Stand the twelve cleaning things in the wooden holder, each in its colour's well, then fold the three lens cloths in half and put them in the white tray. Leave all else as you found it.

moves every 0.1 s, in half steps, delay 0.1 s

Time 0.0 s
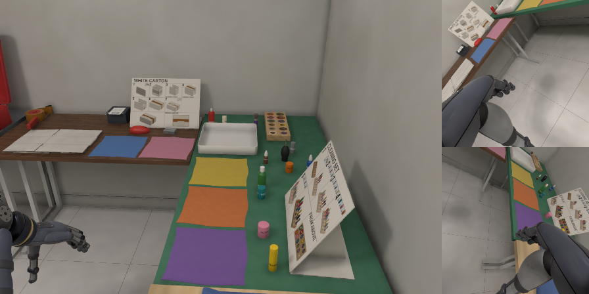C527 R409654405500600500549500587096t515488623i521606624m504606625r487607622l472604602e416650319 L316670475500600500451500413096t515512623i521394624m504394625r487393622l472396602e232659452

hold
R500496500 L500496500
R500486500e500486500 L500486500e500486500
R500472500e500472500 L500472500e500472500
R499460498e500460500 L499458498e500460500
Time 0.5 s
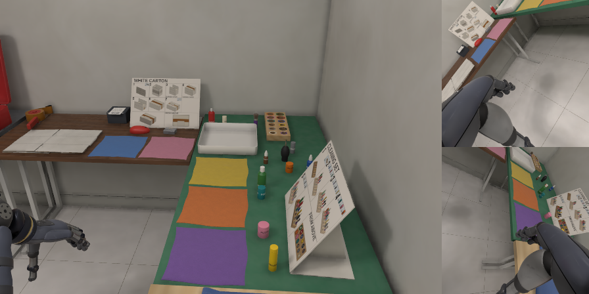C527 R409652405500600500549500587096t515488623i521606624m504606625r487607622l472604602e416649319 L316668475500600500451500413096t515512623i521394624m504394625r487393622l472396602e232658452

R499450498e499454503 L499450498e502454499
R500446500e498452504 L500448500e503452501
R500456500e499458503 L500458500e500458500
R500460500e500460500 L500458500e500460500
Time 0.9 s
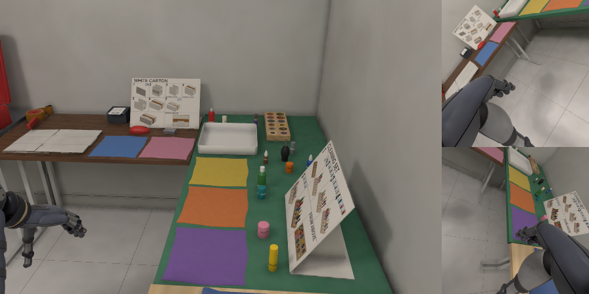C527 R409641405500600500549500587096t515488623i521606624m504606625r487607622l472604602e416640320 L316658475500600500451500413096t515512623i521394624m504394625r487393622l472396602e232649452

R500462500e500460500 L500462500e500462500
R500460500e500460500 L500460500e500462500
R500460500e500460500 L500462500e500460500
R500460500e500460500 L500460500e500460500
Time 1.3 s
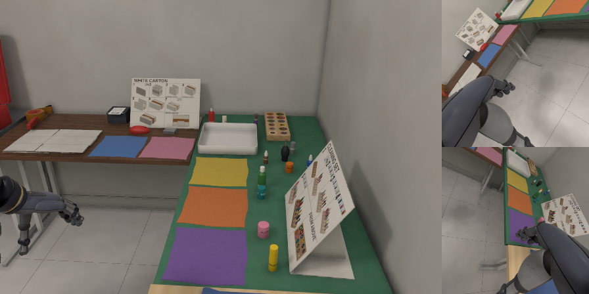C527 R409633405500600500549500587096t515488623i521606624m504606625r487607622l472604602e416631320 L316649475500600500451500413096t515512623i521394624m504394625r487393622l472396602e233640452

R500460500e500460500 L500460500e500460500
R499462498e500462500 L500460500e500460500
R499462498e500462500 L500462500e500462500
R500464500e500462500 L499464498e498464501
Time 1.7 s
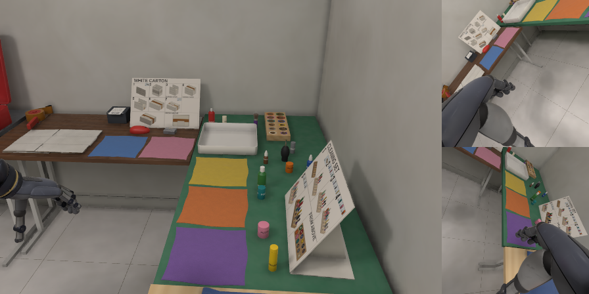C527 R409624405500600500549500587096t515488623i521606624m504606625r487607622l472604602e416622320 L316641475500600500451500413096t515512623i521394624m504394625r487393622l472396602e233631452

R500470500e502464496 L499470498e496466501
R500482500e501474494 L500482500e496476501
L500494500
hold
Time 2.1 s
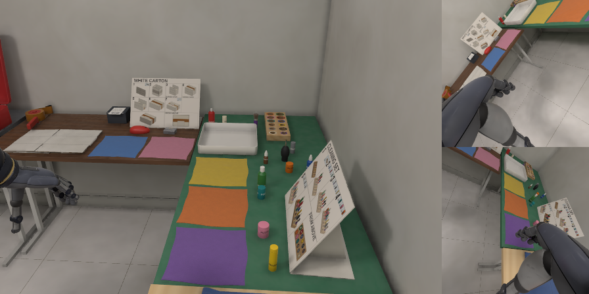C527 R409619405500600500549500587096t515488623i521606624m504606625r487607622l472604602e416615319 L316635475500600500451500413096t515512623i521394624m504394625r487393622l472396602e232624452

hold
hold
hold
R498500487
R498502472
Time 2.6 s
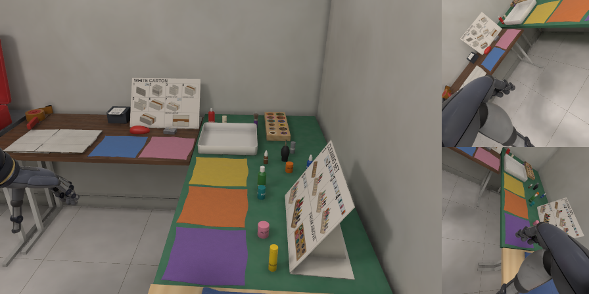C527 R409619405500600500549500587096t515488623i521606624m504606625r487607622l472604602e416615319 L316635475500600500451500413096t515512623i521394624m504394625r487393622l472396602e232624452

R497502456
R496502443
R494504430
R494506420
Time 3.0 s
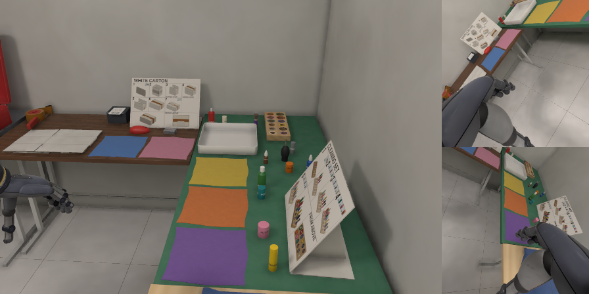C527 R409620396500600500549500587096t515488623i521606624m504606625r487607622l472604602e417617311 L316635475500600500451500413096t515512623i521394624m504394625r487393622l472396602e232624452

R496506414
R495506410
R494506408
R494506408
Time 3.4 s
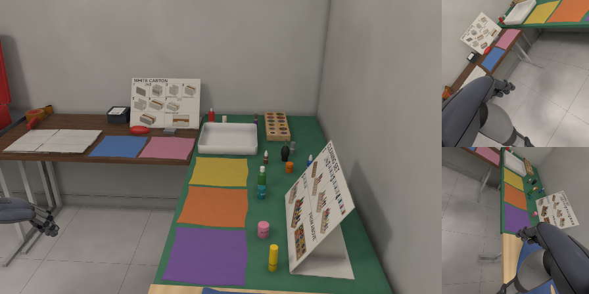C527 R408621378500600500549500587096t515488623i521606624m504606625r487607622l472604602e415622296 L316635475500600500451500413096t515512623i521394624m504394625r487393622l472396602e232624452

R495506410
R495506412
R495506417
R494506422
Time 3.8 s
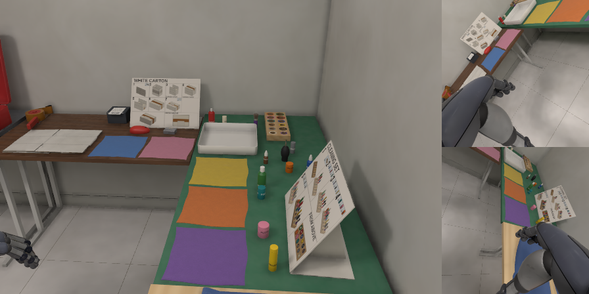C527 R407623358500600500549499587096t515488623i521606624m504606625r487607622l472604602e410628279 L316635475500600500451500413096t515512623i521394624m504394625r487393622l472396602e232624452

R496504436
R497504449
R499502462
R499502474
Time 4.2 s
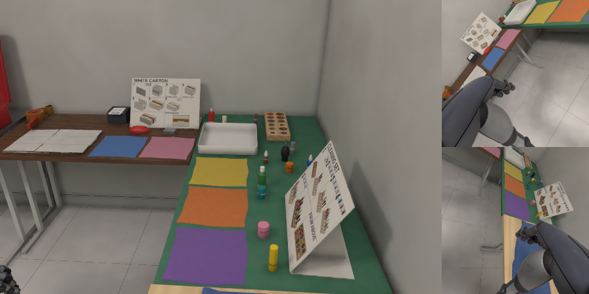C527 R406624344500600500549500587096t515488623i521606624m504606625r487607622l472604602e404633268 L316635474500600500451500413096t515512623i521394624m504394625r487393622l472396602e232624452

R498500487
hold
hold
hold
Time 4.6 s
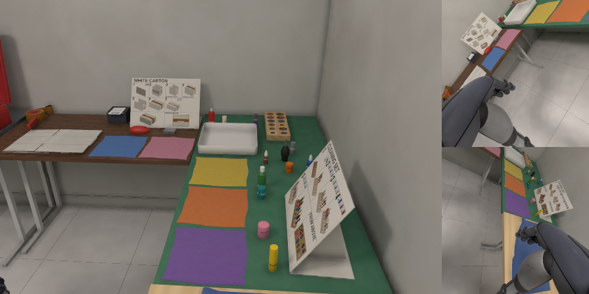C527 R406624340500600500549500587096t515488623i521606624m504606625r487607622l472604602e402634265 L316635474500600500451500413096t515512623i521394624m504394625r487393622l472396602e232624452

B501500500
B504500500
B509500500
B515500500
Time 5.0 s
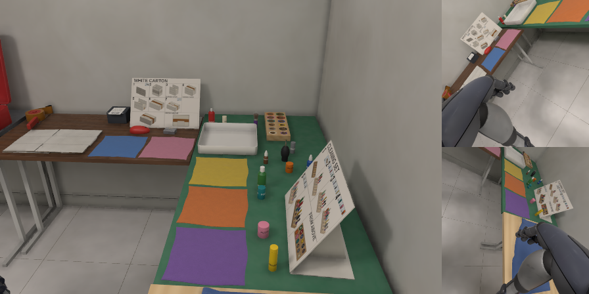C527 R406624341500600500549500587096t515488623i521606624m504606625r487607622l472604602e402634266 L316635475500600500451500413096t515512623i521394624m504394625r487393622l472396602e232624452

B520500500
B524500500
B528500500
B533500500
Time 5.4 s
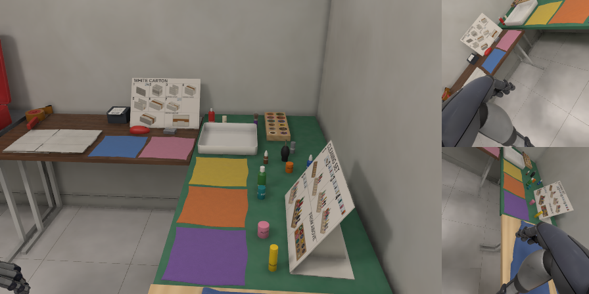C527 R410624348500600500549500587096t515488623i521606624m504606625r487607622l472604602e406634273 L320635482500600500451500413096t515512623i521394624m504394625r487393622l472396602e236624459

B538500500
B542500500
B546500500
B550500500
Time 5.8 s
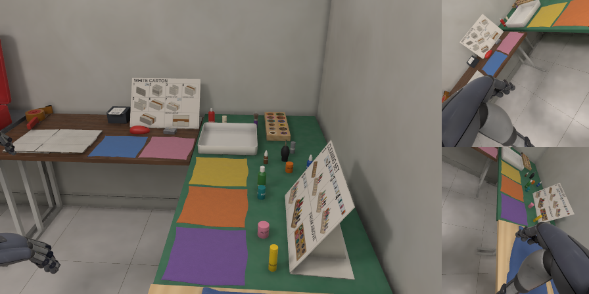C527 R418624362500600500549500587096t515488623i521606624m504606625r487607622l472604602e414634286 L328635496500600500451500413096t515512623i521394624m504394625r487393622l472396602e244624473

B554500499
B557500499
B560500500
B563500500
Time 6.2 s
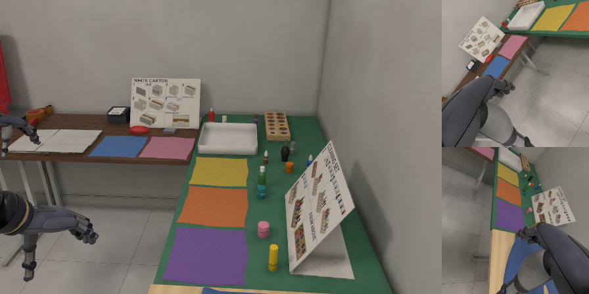C527 R429624381500600500549500587096t515488623i521606624m504606625r487607622l472604602e425634306 L339635515500600500451500413096t515512623i521394624m504394625r487393622l472396602e255624493

B566500500
B568500500
B570500500
B571500499
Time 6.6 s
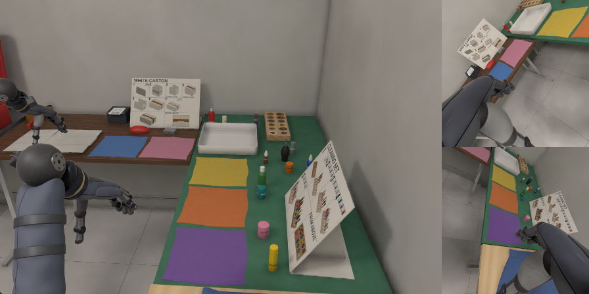C527 R443624406500600500549500587096t515488623i521606624m504606625r487607622l472604602e439634331 L353635540500600500451500413096t515512623i521394624m504394625r487393622l472396602e269624517

B573500499
B574500500
B575500500
B576500500
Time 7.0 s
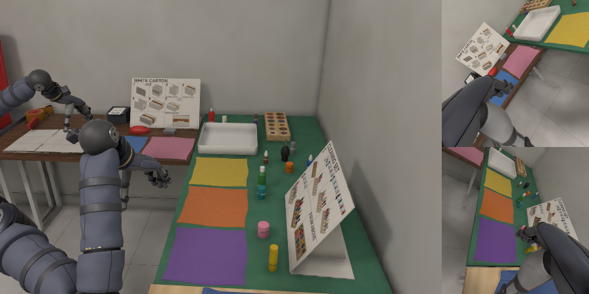C527 R458624433500600500549500587096t515488623i521606624m504606625r487607622l472604602e454634358 L369635567500600500451500413096t515512623i521394624m504394625r487393622l472396602e285624545

R500500500 B576500500
B576500500
B575500499
B574500499
